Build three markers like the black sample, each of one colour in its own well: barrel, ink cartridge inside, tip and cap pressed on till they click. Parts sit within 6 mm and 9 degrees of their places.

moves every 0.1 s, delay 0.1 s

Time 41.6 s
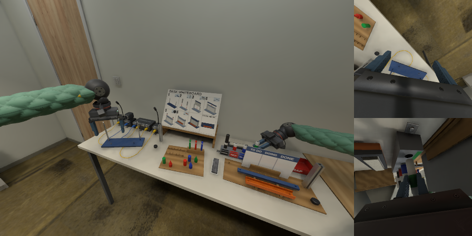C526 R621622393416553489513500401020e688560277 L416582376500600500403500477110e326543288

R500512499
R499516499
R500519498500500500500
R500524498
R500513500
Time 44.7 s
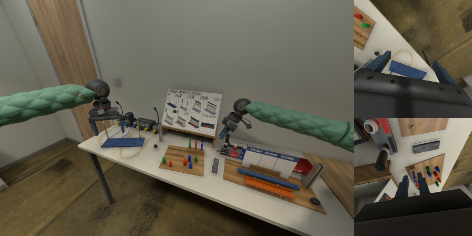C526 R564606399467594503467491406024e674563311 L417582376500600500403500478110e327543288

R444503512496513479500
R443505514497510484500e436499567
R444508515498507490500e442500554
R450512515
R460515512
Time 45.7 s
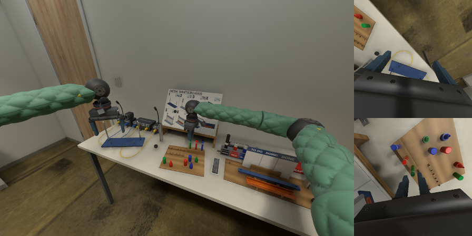C526 R523616410500600500446500416024e636567353 L417582375500600500403500478110e327543288

hold
hold
hold
R501499499
hold
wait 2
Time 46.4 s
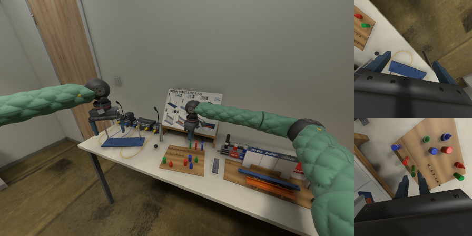C526 R524617411500600500446500416024e636567353 L417582375500600500403500478110e327543288

R500502498
R499507498
R499509499501500499500
R499507499
R500503499500500500500
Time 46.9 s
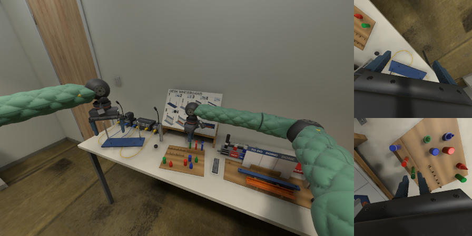C526 R524620410500600500446500416024e636568353 L417582375500600500403500478110e327543288

hold
hold
R499498499500500500485
hold
hold
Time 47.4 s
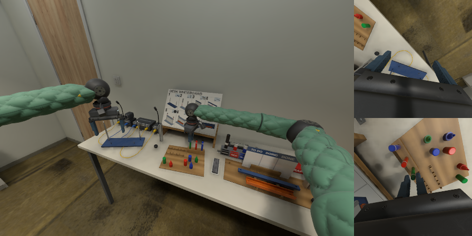C526 R523621410500600500446500416011e636569353 L417582375500600500403500478110e327543288

hold
hold
R500498499500500500497
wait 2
R500491498
R500481498e496494503
R501470499e495489504
R502461499e497485503
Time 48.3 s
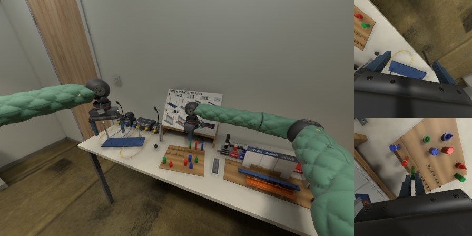C526 R523618410500600500446500416011e636567353 L417583375500600500403500478110e327543288

R506454498e498485502
R512447498e502481499 Le503503505
R522451496
R531454495
R541463493
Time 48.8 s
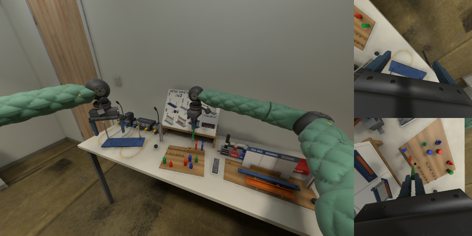C526 R527597410500600500446500416011e639557350 L417582375500600500403500478110e327543288

R547470492
R550480491e528495475
R552485491
R553490490
R555495490
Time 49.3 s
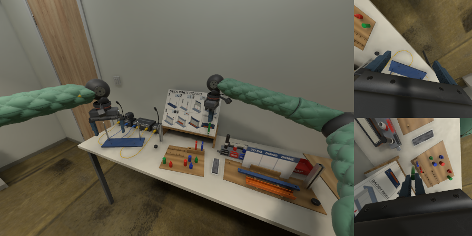C526 R550581406500600500446500416011e655554336 L417583375500600500403500478110e327543288

R554498490
R554500489
R552501489
R553503489
R553506488
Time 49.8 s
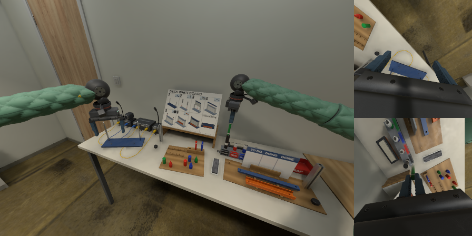C526 R582581401500600500446500416011e671556316 L417583375500600500403500478110e327543288

R552508488
R551509488
R550512488
R547516488
R541518489
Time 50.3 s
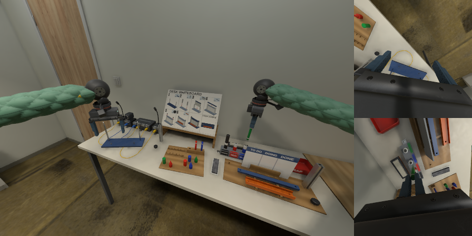C526 R607585396500600500446500416011e682558295 L417583375500600500403500477110e327543288

R526518493
R511514497
R501508498
hold
hold
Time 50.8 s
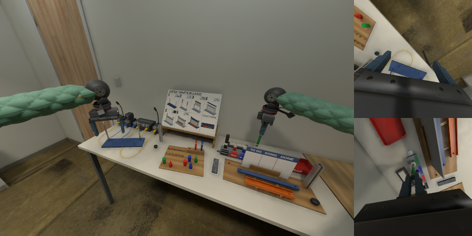C526 R622595393500600500446500416011e686559285 L416583376500600500403500477110e326543288

R500498499
hold
hold
hold
hold
hold
